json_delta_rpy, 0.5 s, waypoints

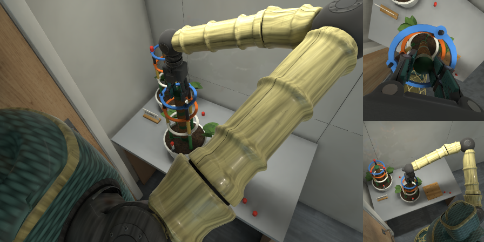R 635 -30 421, 0 0 -100, -4 -100 0, 40. Base. Camera 37 -346 1051, 56 30 -77, 37 -93 -10

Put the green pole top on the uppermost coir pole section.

{"arm": {"position": {"x": 0.1, "y": 0.1, "z": -0.9}, "rotation": {"roll": -0.5, "pitch": 0.0, "yaw": 0.0}, "grip": 0.54}}
